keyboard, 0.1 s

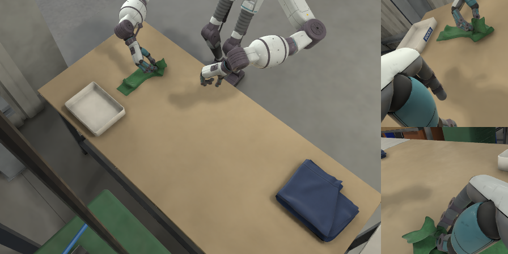R -238 1630 1290, 70 71 -10, -14 0 -99, 3, tips 22 48 152, 30 72 154, 6 72 153. L 68 1522 1088, 0 100 -1, 100 0 -6, 23, tips 21 -28 153, 22 -87 155, 9 -54 93. Base. Camera 1677, -2 88 48, 100 2 0

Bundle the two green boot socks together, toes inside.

R> a1 f1 l1 x3
